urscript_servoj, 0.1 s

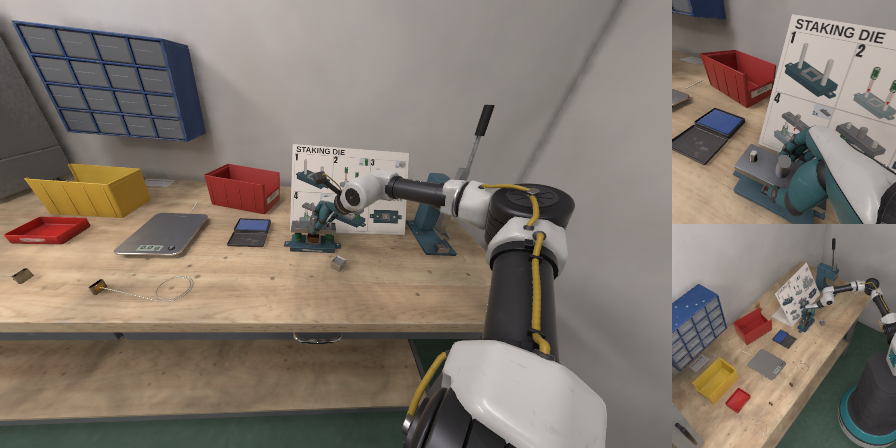R joints -5 105 86 -81 34 -129, 540 -482 77, 30 35 -89, 75 -66 0, 37, tips 16 20 124, 21 73 125, 3 72 126, -13 71 122, -28 70 109. Torso joints 239. Base. Head -48 27. Camera 120 -74 456, 54 -66 -53, -73 -67 9
servoj([-0.0802, 1.8402, 1.5044, -1.4164, 0.5968, -2.2500])
rq_move(156)
set_thumb([0.016, 0.020, 0.124])
set_index([0.021, 0.073, 0.125])
set_middle([0.003, 0.072, 0.126])
set_ring([-0.013, 0.071, 0.122])
set_little([-0.028, 0.070, 0.109])
set_torso([0.239])
set_base([0.000, 0.000, 0.0000])
set_head([-0.8312, 0.4682])

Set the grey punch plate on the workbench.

servoj([-0.0630, 1.8482, 1.5054, -1.4142, 0.6166, -2.2425])
rq_move(194)
set_thumb([0.020, 0.065, 0.105])
set_index([0.020, 0.047, 0.118])
set_middle([0.004, 0.058, 0.121])
set_ring([-0.012, 0.065, 0.120])
set_little([-0.027, 0.067, 0.109])
set_base([0.000, 0.000, 0.0006])
set_head([-0.8286, 0.4698])
